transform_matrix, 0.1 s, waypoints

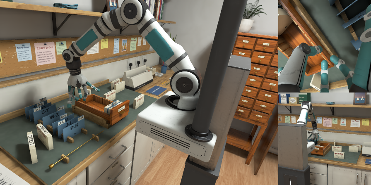R 616 76 954, -11 -12 -99, 99 0 -11, 30, tips 0 -22 147, 112 -37 129, 13 19 146, -14 19 147, -108 -35 133. Base. Camera -109 713 1410, 44 -81 -39, -85 -51 10
matrix: -0.011 0.994 -0.107 0.616 0.993 -0.002 -0.121 0.076 -0.121 -0.108 -0.987 0.954; gripper: 0.030; thumb: 0.000 -0.022 0.147; index: 0.112 -0.037 0.129; middle: 0.013 0.019 0.146; ring: -0.014 0.019 0.147; little: -0.108 -0.035 0.133
base: 0.000 0.000 0.000

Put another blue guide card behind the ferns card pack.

matrix: 0.002 0.999 0.036 0.718 0.998 0.000 -0.061 0.125 -0.061 0.036 -0.997 0.948; gripper: 0.015; thumb: 0.000 -0.015 0.147; index: 0.112 -0.036 0.129; middle: 0.009 0.012 0.147; ring: -0.009 0.012 0.147; little: -0.112 -0.037 0.129
base: -0.001 0.000 0.000
